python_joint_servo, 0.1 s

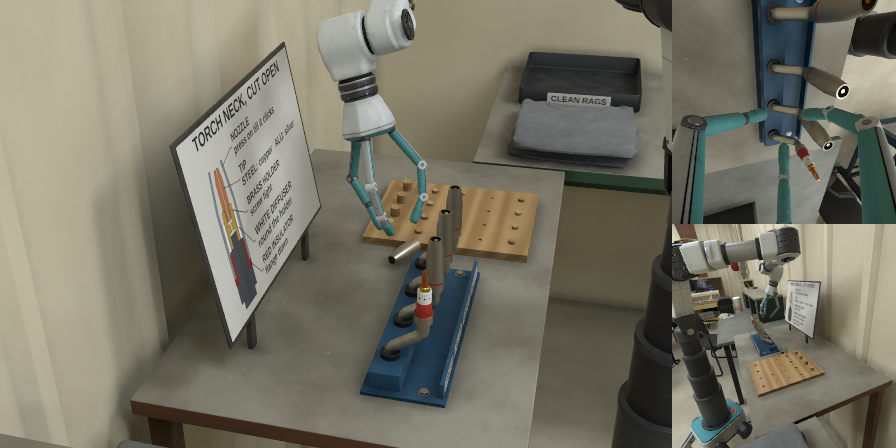R joints 96 52 -105 118 107 -68 -61, 467 -126 196, -17 32 -93, -49 80 36, 51, tips 0 -32 199, 27 16 199, -28 16 199. Torso joints 447. Base. Camera 831 1052 869, -20 -86 -48, -97 24 -2
arm.servo_j([1.680, 0.912, -1.826, 2.054, 1.861, -1.181, -1.070])
arm.gripper.move(0.051)
arm.move_thumb(0.000, -0.032, 0.199)
arm.move_index(0.027, 0.016, 0.199)
arm.move_middle(-0.028, 0.016, 0.199)
torso.move(0.447)
base.move(0.000, 0.000, 0.000)

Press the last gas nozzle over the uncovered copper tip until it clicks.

arm.servo_j([1.668, 1.023, -1.906, 2.157, 1.688, -1.190, -1.054])
torso.move(0.446)
